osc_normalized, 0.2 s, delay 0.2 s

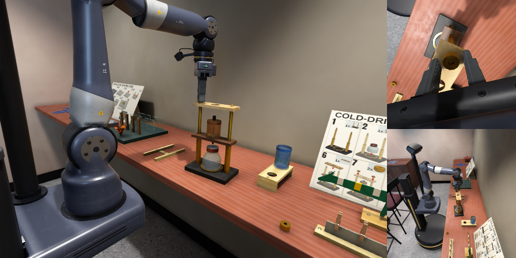R 430 -56 268, 0 1 -100, 67 74 0, 36. Base. Camera -145 -534 360, 72 64 -27, 67 -74 4

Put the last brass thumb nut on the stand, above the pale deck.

[-0.021, -0.043, 0.130, 0.000, 0.001, 0.034, 0.35, 0.000, 0.000, 0.000]
